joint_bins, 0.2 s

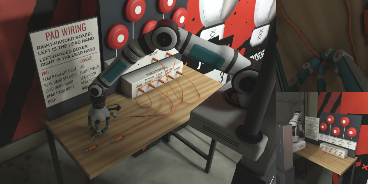R joints -32 60 79 3 40 -68, 588 336 17, 0 4 -100, -13 99 4, 88, tips 0 -119 127, 11 -4 147, 13 13 146, -13 14 148, -12 -4 147. Torso joints 761. Base. Camera -245 955 942, 56 -61 -56, -73 -68 1

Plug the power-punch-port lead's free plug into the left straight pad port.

128 128 128 128 128 128 118 128 128 128 128 128 128 128 128 128 128 128 128 128 128 128 128 128 128 128
